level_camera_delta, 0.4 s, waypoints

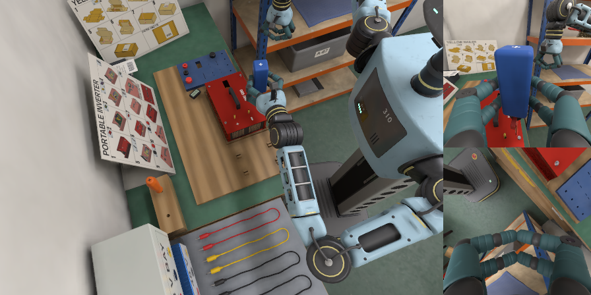R 160 714 794, 0 100 0, -91 0 41, 0, tips 19 -7 108, 19 7 109, -19 7 109, -19 -6 109. L 80 645 537, -23 16 96, 97 -1 23, 36, tips 19 25 130, 19 -27 131, -19 -27 131, -19 25 130. Base. Camera 896, -6 90 43, 100 6 0

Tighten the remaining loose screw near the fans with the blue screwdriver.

R500500500t500501499i500499499m500499499r500501499 L504505501500500500485t500478493i500537484m500538482r500463480 B500500500
